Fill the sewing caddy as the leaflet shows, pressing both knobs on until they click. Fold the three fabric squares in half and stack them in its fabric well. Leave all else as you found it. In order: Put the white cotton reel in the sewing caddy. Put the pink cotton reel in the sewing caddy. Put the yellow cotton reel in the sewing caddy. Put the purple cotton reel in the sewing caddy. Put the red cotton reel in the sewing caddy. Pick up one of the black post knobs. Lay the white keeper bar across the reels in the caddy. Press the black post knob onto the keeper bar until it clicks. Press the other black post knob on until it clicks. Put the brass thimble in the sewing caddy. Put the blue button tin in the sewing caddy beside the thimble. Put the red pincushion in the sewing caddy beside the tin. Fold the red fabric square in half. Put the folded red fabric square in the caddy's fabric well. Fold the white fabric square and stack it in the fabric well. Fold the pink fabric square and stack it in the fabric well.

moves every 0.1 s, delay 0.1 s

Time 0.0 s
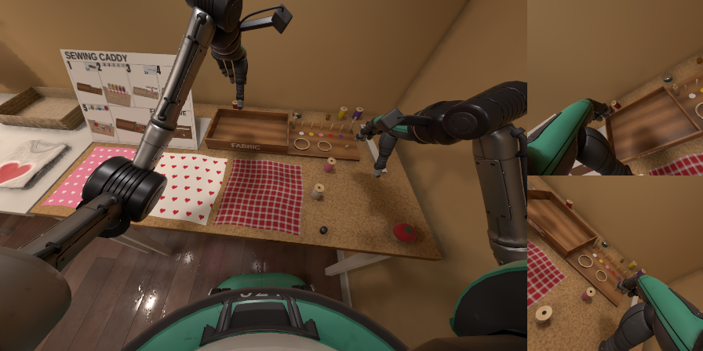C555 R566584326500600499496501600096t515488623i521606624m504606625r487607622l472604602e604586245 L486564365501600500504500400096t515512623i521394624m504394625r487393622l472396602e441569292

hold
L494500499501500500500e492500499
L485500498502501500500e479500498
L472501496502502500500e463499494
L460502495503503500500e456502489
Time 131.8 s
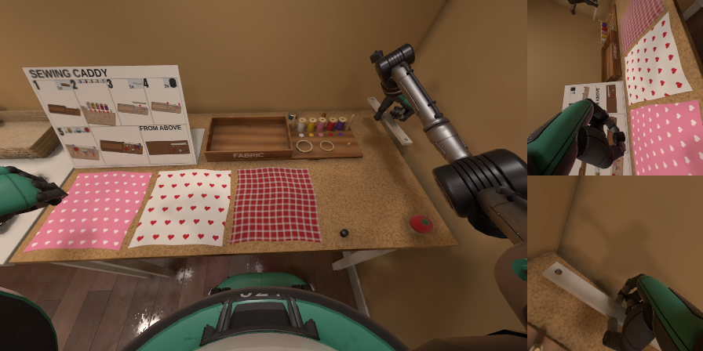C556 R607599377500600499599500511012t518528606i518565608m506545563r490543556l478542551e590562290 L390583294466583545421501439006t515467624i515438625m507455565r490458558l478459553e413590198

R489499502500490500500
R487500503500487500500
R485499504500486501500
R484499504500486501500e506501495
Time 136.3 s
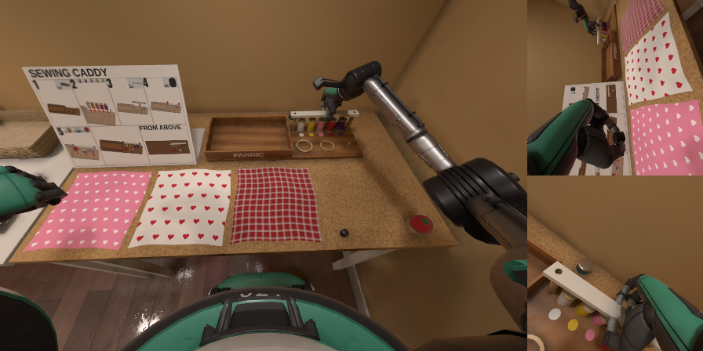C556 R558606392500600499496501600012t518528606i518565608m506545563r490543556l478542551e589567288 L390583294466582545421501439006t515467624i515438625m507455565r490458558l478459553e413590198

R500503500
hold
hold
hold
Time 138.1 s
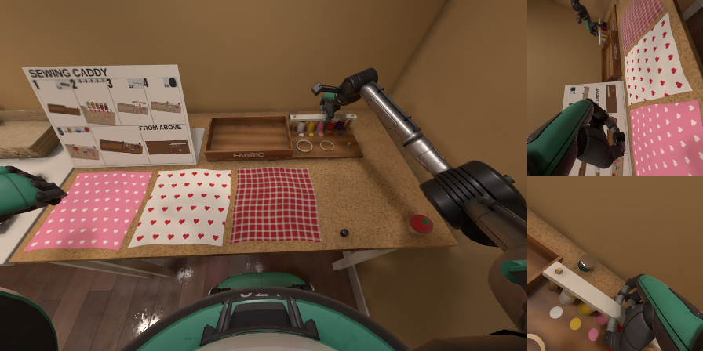C556 R558610392500600500496500600012t518528606i518565608m506545563r490543556l478542551e588568288 L390583294466582545421501439006t515467624i515438625m507455565r490458558l478459553e413590198

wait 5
Rt500503499i500496499
Rt500501500i500499500
Rt500499500i500501500
Rt500498500i500502500
Rt500497500
Rt500497501i500503500
Rt499493501i499507500m500499503r500499502l500499501
Rt499494500m500499507r500496504l501497503
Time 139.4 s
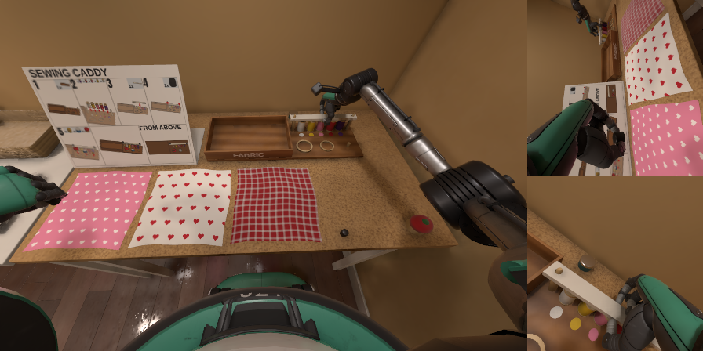C556 R558610392500600499496501600016t518525607i518567608m506545563r490543556l478542551e588568288 L390583293466583545421501439006t515467624i515438625m507455565r490458558l478459553e413590198

Rt499496499m500498507r500499505l501498505
Rm500500506r500499503
Rm500500505r500501504
Rl500501503
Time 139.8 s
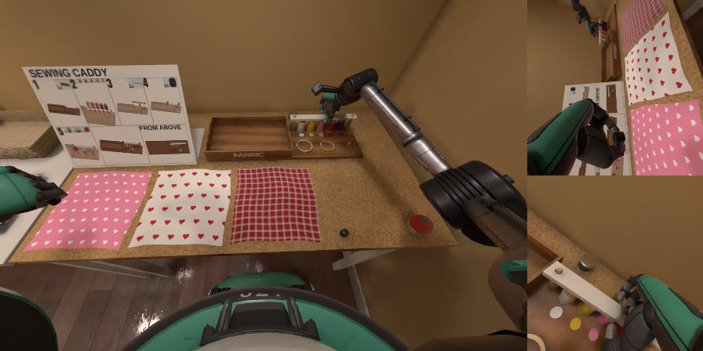C556 R558610392500600499496501600024t516519607i517574608m506543570r490541561l478539555e588568288 L390583294466582545421501439006t515467624i515438625m507455565r490458558l478459553e413590198

Rr500501503
Rm500500501r500500502l500500502
Rl500500501
R500497499r500499501
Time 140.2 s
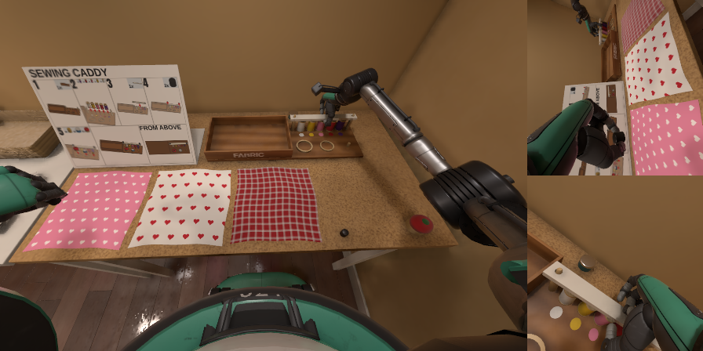C556 R558610392500600499496501600024t516519606i517574608m506543574r490542564l478540558e588568288 L390583294466582545421501439006t515467624i515438625m507455565r490458558l478459553e413590198

R500489499r500499501l501500501
R500482500
R500479500r500499501
R500482500l500499501
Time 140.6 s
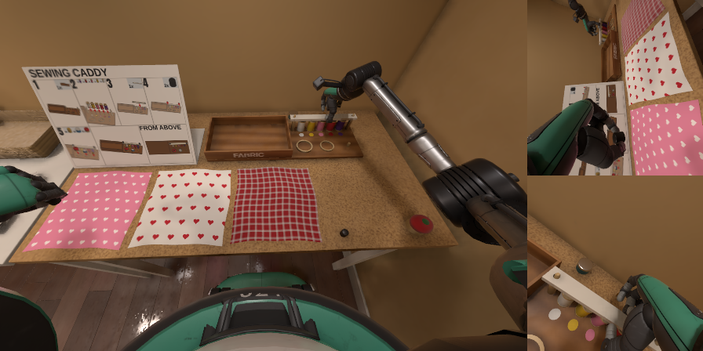C556 R558605392500600499496500600024t516519606i517574608m506543574r490541565l479540559e589567288 L390583294466582545421501439006t515467624i515438625m507455565r490458558l478459553e413590198

R500489500
hold
hold
R500497500 L504501508
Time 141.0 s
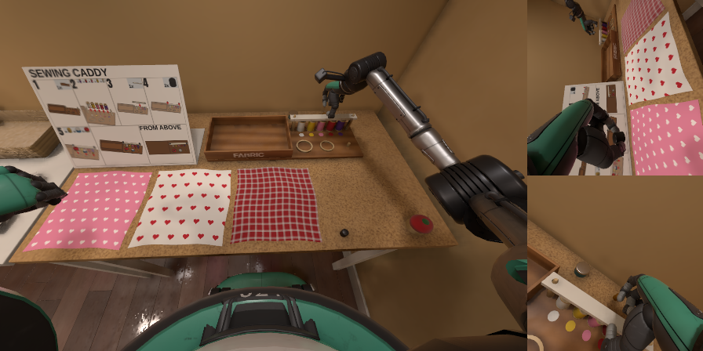C556 R558601392500600499496501600024t516519606i517574608m506543574r490540566l479539560e589565289 L390583294466582545421501439006t515467624i515438625m507455565r490458558l478459553e413590198

R500494500 L509503518500501500500
R500490500 L514505530500502500500
R500488500 L517506537500502500500
R500488499 L519506540501502500500t501492498i501508498m500500499r500499499l500500499
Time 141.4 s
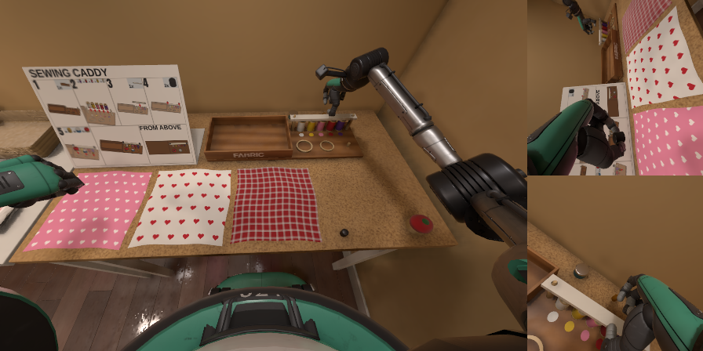C556 R558598392500600499496501600024t516519606i517574608m506543574r490540566l479539560e589565290 L395585303467583545420501440006t515467624i515438625m507455565r490458558l478459553e410589202

R500489497 L521506540501503500500t501490498i501509498m500500498r500499498
R500492493 L524506537501503500500t502489497i502511497l500499498
R501494491 L527505533501503500500t502488496i502512496
R500497489 L531503529501503500500t502486496i502514496m500500499
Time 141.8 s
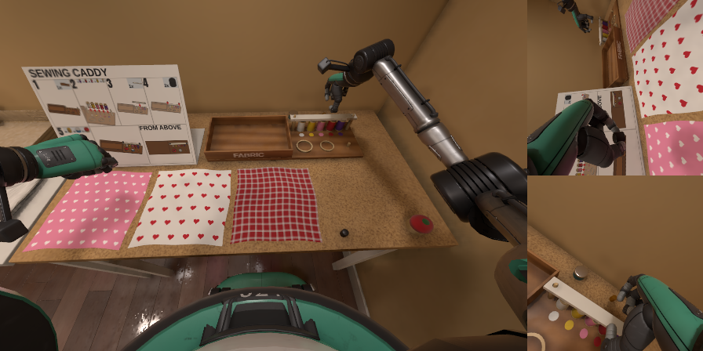C556 R558594389500600500496500600024t516519606i517574608m506543574r490540566l479539560e591564289 L404588319468583546418500443005t516467624i516438625m507455564r490457557l478458551e402588212

R499498487 L535502526501503500500
R500500486 L538502523501504500500e498502526
R500499486 L541501521501504499500i502514495e501503527
R500500486 L543500519501504499500e503503528
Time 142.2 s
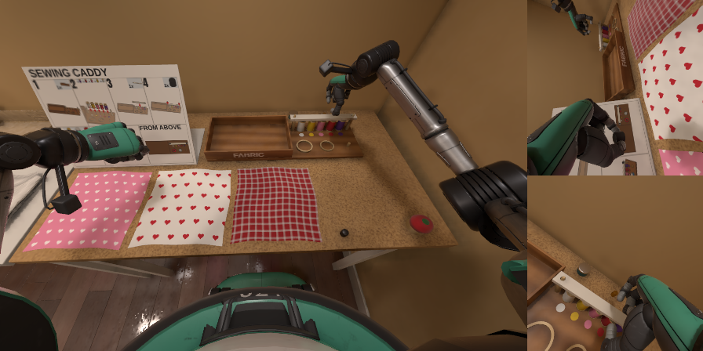C556 R558593384500600500496500600024t516519606i517574608m506543574r490540566l479539560e594565286 L419589330470583548415500447005t516466624i515438626m507455563r490457556l478458551e398587223

R500499486 L543500518501504500500e505503529
R500500486 L543500518500504500500e509505531
R499499487 L543500518500504499500
R499499487 L543500519501504499500
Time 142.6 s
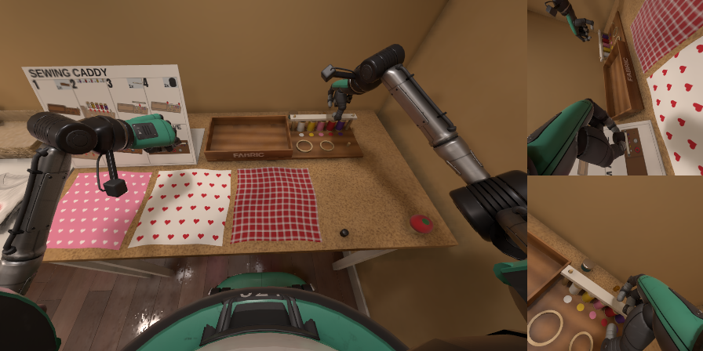C556 R558593378500600500496500600024t516519606i517574608m506543574r490540566l479539560e598567282 L437589338472583549413500451005t516467624i515439625m507455563r490457556l478458551e400589236

R500499486 L542500519501504499500
R500500486 L542499519501504499500
R500500486500501500500 L542499519500504500500
R499499486 L542499520500503500500e527503531
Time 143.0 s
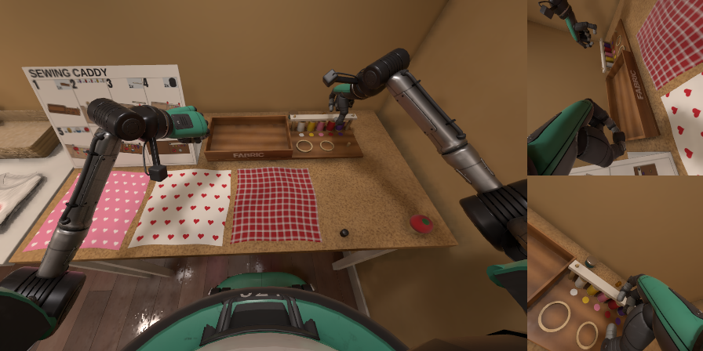C556 R557593372500600500496500600024t516519606i517574608m506543574r490540566l479539560e601567279 L455589347475583551410500456005t516467624i515439625m507455563r490457556l478458551e407590250

R500499486 L541498521501503499500e529502529
R500499487 L541498522501503499500t500486495i502513496e528499527
R500500486 L541497522501503499500e528496527
R500500486499500500500 L541497522501503499500e528495526
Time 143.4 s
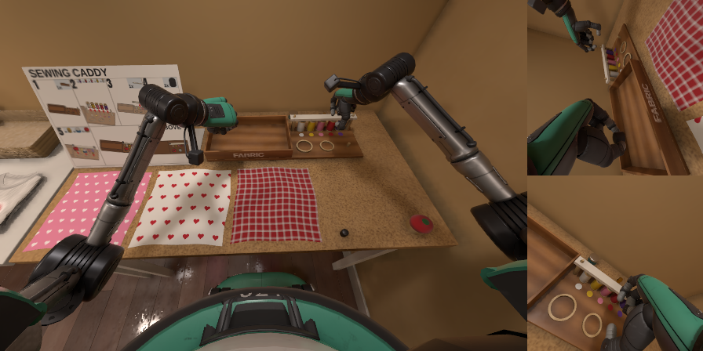C556 R557593367500600500497500600024t516519606i517574608m506543574r490540566l479539560e604568275 L473589356477583552408500460005t516467624i515439625m507455563r490457556l478458551e419591263

R499500486 L541498522500503500500e529493525
R499499487 L541498522500503500500e527490524
R500499487 L541497522501503499500e517482526
R500500486 L541498521501503499500e508475529
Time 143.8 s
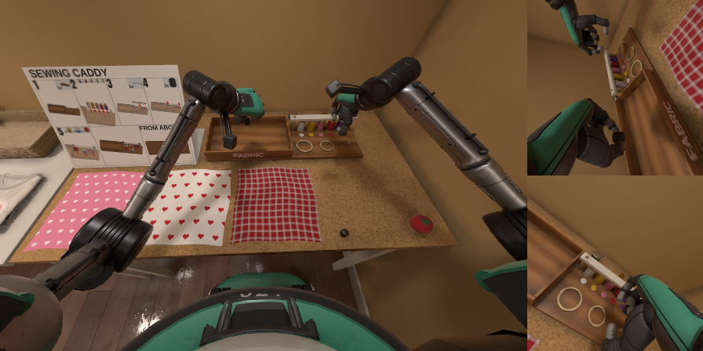C556 R557593361500600499497501600024t516519606i517574608m506543574r490540566l479539560e607568271 L490588366479583552407500464005t515466624i515438625m507455563r490457556l478458551e431587274

R500499486 L540498522501503499500e506470531
R499500486e509496492 L540498522500503499500e511468529
R500499486 L540498522500503499500e522473523
R500499486 L540499522500504499500
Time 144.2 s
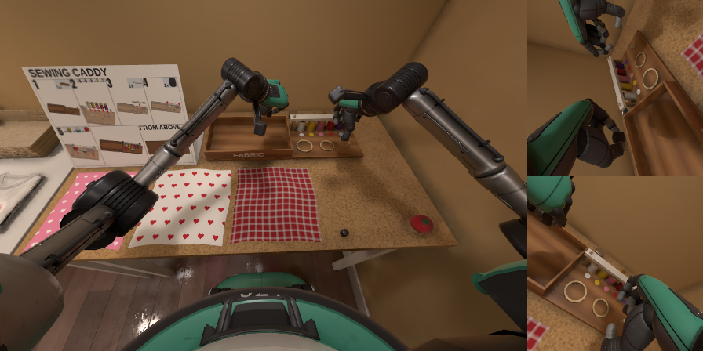C556 R557592355500600499497501600024t516519606i517574608m506543574r490540566l479539560e611567267 L507588375481583553406499467005t515466624i515438625m507455563r490457556l478458551e435575287

R500500486 L539503522
R499499486 L537509522501502499500e535480511
R499499487 L535515521e530475511
R500499490 L527515518e525476509
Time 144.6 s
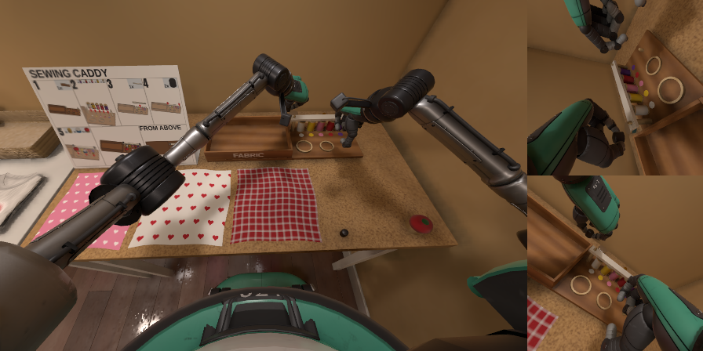C556 R557592349500600499497501600024t516519606i517574608m506543574r490540566l479539560e613565264 L523591385483583553405499470005t515466624i515438625m507455563r490457556l478458551e450566294

R500500492 L518512514e521481505
L510506507e512490502
hold
Lt502489496i502512496r499500499
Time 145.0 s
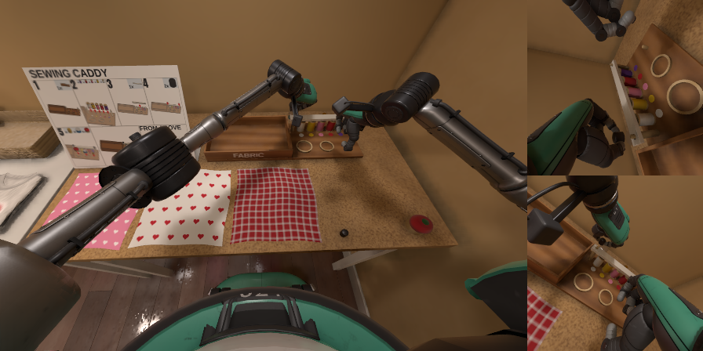C556 R557592346500600499497501600024t516519606i517574608m506543574r490540566l479539560e615564262 L530595390483583554405500470005t515466624i515438625m507455563r490457556l478458551e459557296

L499500500t502494498i501507498
Lt502495499i501506499m500500501r499500500
Lr500500501l501501501
Li501506498m500500502
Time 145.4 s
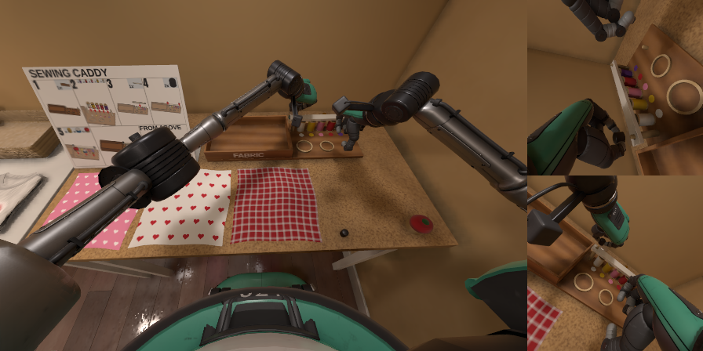C556 R557592346500600499497501600024t516519606i517574608m506543574r490540566l479539560e615564262 L530595390484583554405501470006t516467624i515438626m507455563r489457556l478458551e459557296

L500502500t500494498r500500501
L500503500
L500504500e498497502
L499504500e496495503
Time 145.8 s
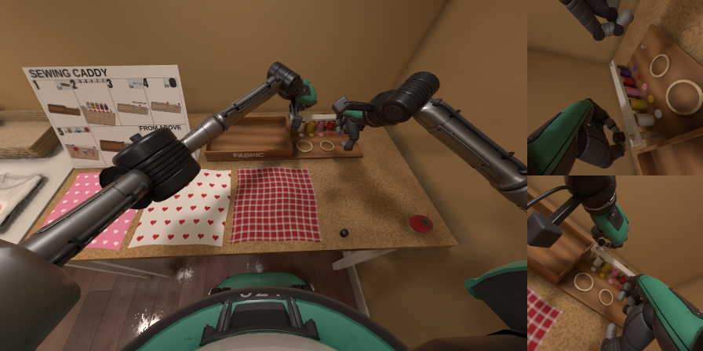C556 R557592346500600499497501600024t516519606i517574608m506543574r490540566l479539560e615564262 L530596390484583554405501470006t516468624i516438625m507455565r490457557l478459552e459558296

L499504500e497496502
L500503500e499498501
R500500499 L500504500e499498501
L500504499e499498501
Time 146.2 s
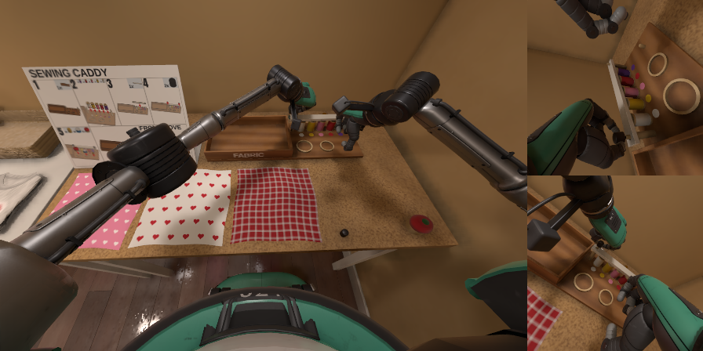C556 R557592346500600499497501600024t516519606i517574608m506543574r490540566l479539560e615564262 L530597390484582554405501470006t516468624i516438625m507455565r490457557l478459552e458556297

L499504499e498499501
L500504500e499498501
L500504500e500497501
L500503500e500497501
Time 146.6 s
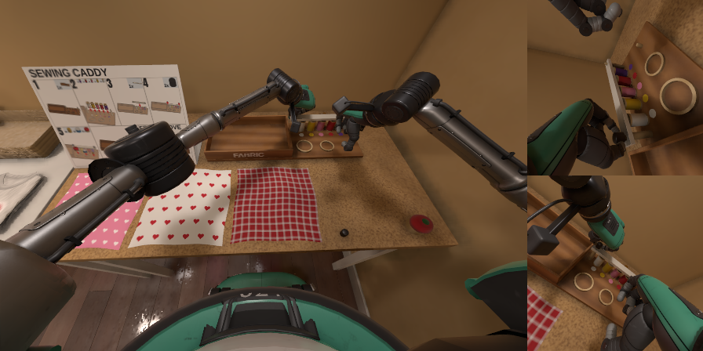C556 R557592346500600499497501600024t516519606i517574608m506543574r490540566l479539560e615564262 L530599390484582554405501470006t515468624i516438625m507455565r490457557l478459552e457555297

L500504499e500498501
L500504499e500499502
L500502500e500498501
Le500499500
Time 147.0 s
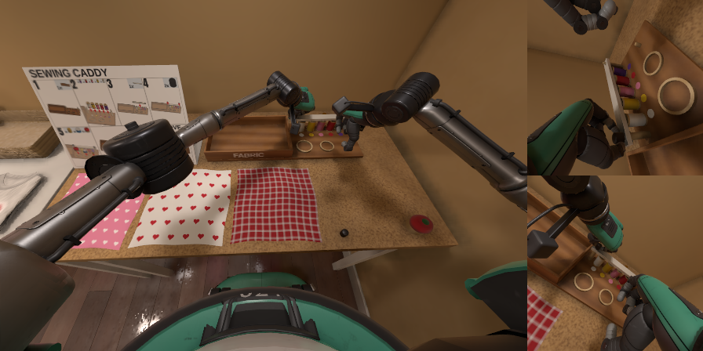C556 R557592346500600499497501600024t516519606i517574608m506543574r490540566l479539560e615564262 L530601390484582554405501470006t515468624i515438625m507455565r490457557l478459552e457554298

R500500500 L500500500t502492499l500500501
Lt502492498i501507498
Lm500500499l500499500
hold
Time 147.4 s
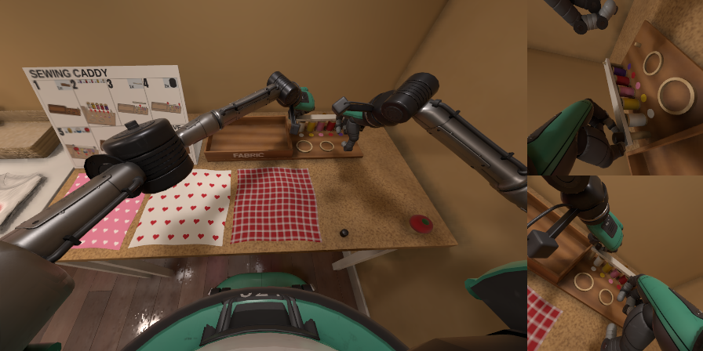C556 R557593346500600499497501600024t516519606i517574608m506543574r490540566l479539560e615564262 L530601390484583554405501470006t515468624i515438625m507455565r490457557l478459552e457554298

Lr500500499
hold
Lt502489497i501510497
L500502499t503482494i503516495l501501500
L500503499t503476491i504522492
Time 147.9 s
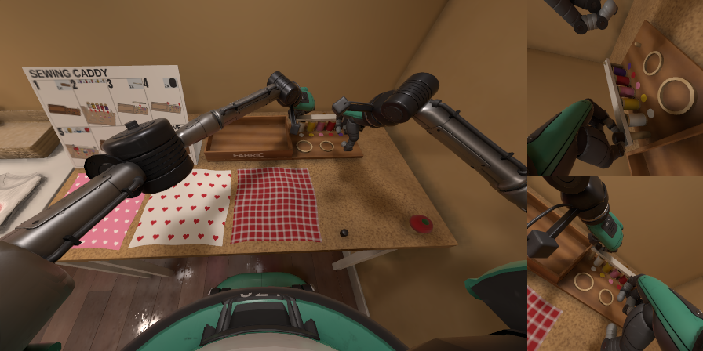C556 R557593346500600499497501600024t516519606i517574608m506543574r490540566l479539560e615564262 L530601390484583554405501470006t515467624i515439625m507455564r490457557l478458552e457554298

L500505499t504474489i505524490l500500499
Lt504473489i505526489m500500499
L500506500
Lr500499499
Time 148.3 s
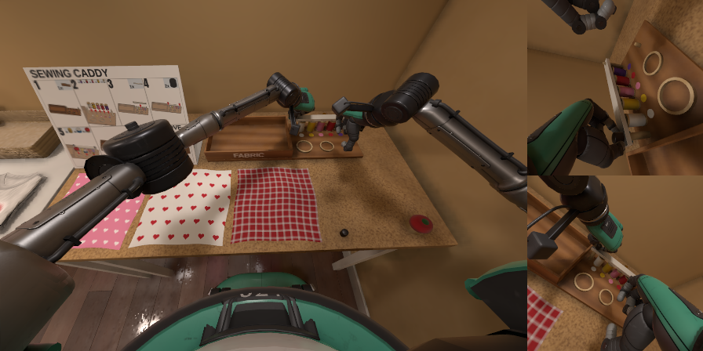C555 R557593346500600499497501600024t516519606i517574608m506543574r490540566l479539560e615564262 L530601391484582555405501470004t515466624i515439625m507455564r490457557l478458551e457554298

hold
hold
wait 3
L500507500
hold
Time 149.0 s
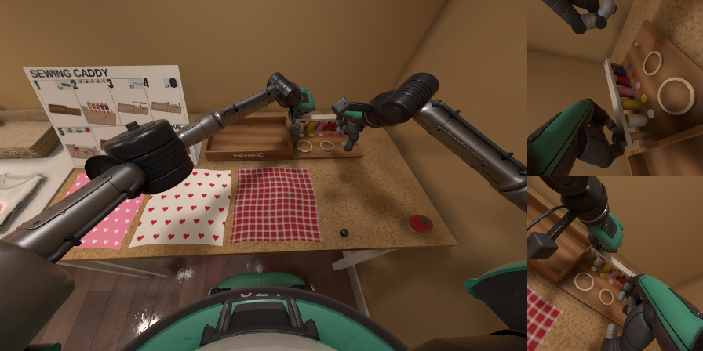C555 R557593346500600499497501600024t516519606i517574608m506543574r490540566l479539560e615564262 L530601391484582555405502470004t515467624i515440625m507455563r490457556l478458551e457554298

hold
L500506500
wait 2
L500502500t503480493i503518493
L500503500t501494498i501505498
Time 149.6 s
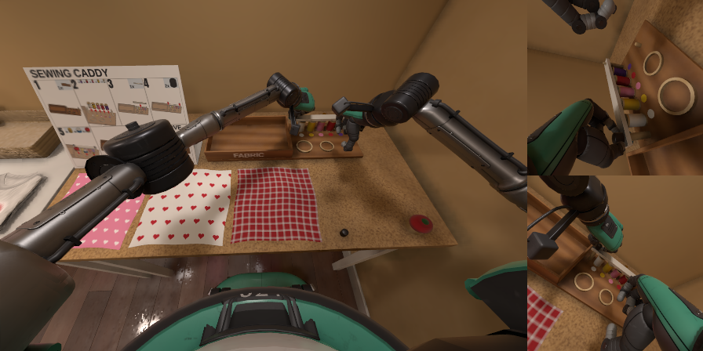C555 R557592346500600499497501600024t516519606i517574608m506543574r490540566l479539560e615564262 L530601391484582555405501470004t515467624i515440625m507455563r490457556l478458551e457554298

L500503500t500501500i500499500e500495502
L500502499t500501500i500498500e499493502
L500498499t500501500i499498500e499494502
L500494500t501501500i500497500e498493502
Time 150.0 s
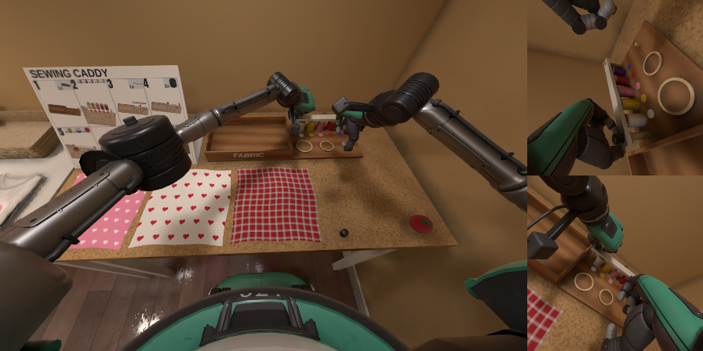C555 R557593346500600499497501600024t516519606i517574608m506543574r490540566l479539560e615564262 L530601390484582554405501470008t514469624i515438625m507455563r490457556l478458551e457553299

L500488500t501506500i500494500m500500502r500501502l500500501e497489504
L499485500t501507500i500493500m500500504r500502503l501502503e496487505
L499486500m499500506r500502507l501502506e497487504
L500490500t500502500m499500506r500500505l501501503e498490503
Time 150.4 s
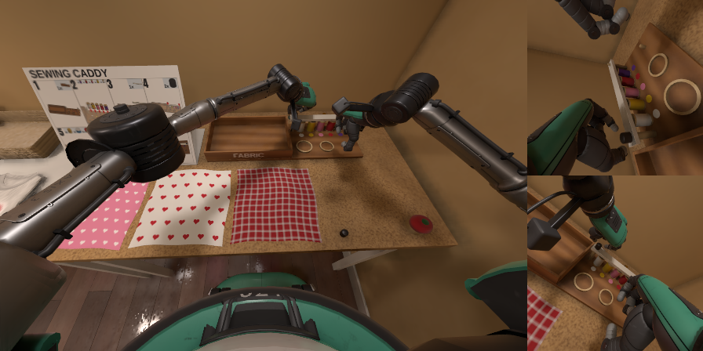C556 R557593346500600499497501600024t516519606i517574608m506543574r490540566l479539560e615564262 L530596390484582554405501470017t515475624i515431625m507456566r490458558l478460553e455548300

L500494500m499500506r500500503l500500502
Lm500501504r500500502l500500502
Lm500501503r500500502
Lm500500502r500500502
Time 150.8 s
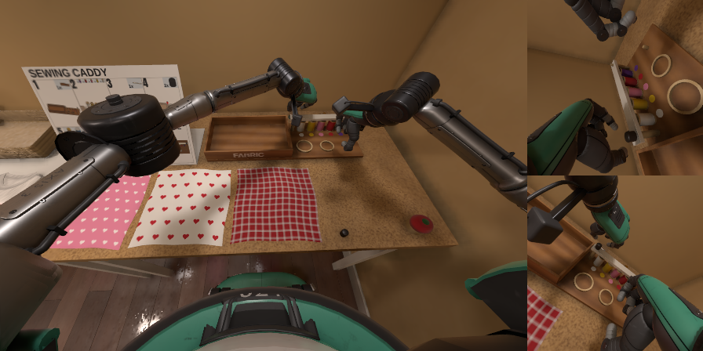C556 R557592346500600499497501600024t516519606i517574608m506543574r490540566l479539560e615564261 L530594390484582554405501470018t515476624i515429625m506456572r490459563l478460557e455546300

Ll501500501
Lt515494500i500496501m500501505r500500502l501500501
Lt539476493i499463496m499491530r500501520l501502507
Lt550456478i506441484m497449551r497479547l497494530
Lt536442462i510440474m498404532r492428548l488460545
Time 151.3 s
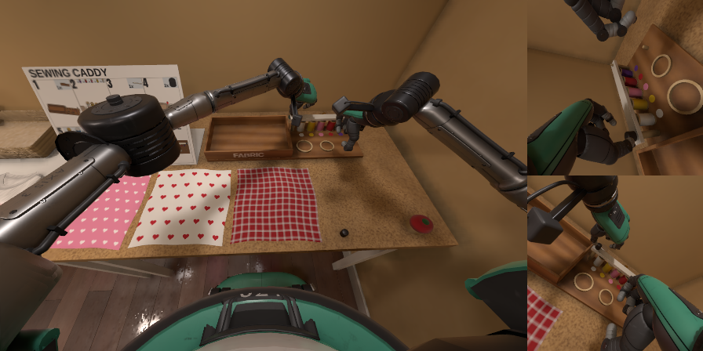C556 R557592346500600499497501600024t516519606i517574608m506543574r490540566l479539560e615564262 L530594390484583554405501470018t543463622i515407625m505455594r490461577l479462563e455546300

Lt502441456i510467480m500406500r493400513l477426525
Lt487461470i506487489r496420486l482428499
Lt490484488i503495495m501483488r500471487l495455482
Lt496500501i498507507m499500500r501497497l501489492
